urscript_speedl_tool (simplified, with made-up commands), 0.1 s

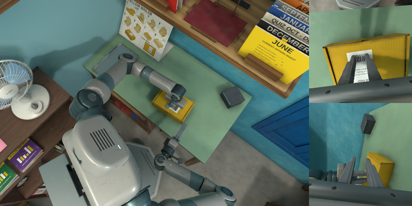R 177 1182 282, 55 26 80, -15 96 -22, 30. L 132 1283 445, 0 100 0, -82 0 57, 28. Base. Camera 1369, 0 94 35, 100 0 0

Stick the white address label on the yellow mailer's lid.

right: speedl(in_tool([0.002, 0.001, 0.004, 0.00, 0.00, 0.00]), a=5)
right: rq_move(195)
left: speedl(in_tool([0.001, 0.031, -0.139, 0.00, -0.05, -0.01]), a=5)
left: rq_move(136)
set_base([0.000, 0.000, 0.00])
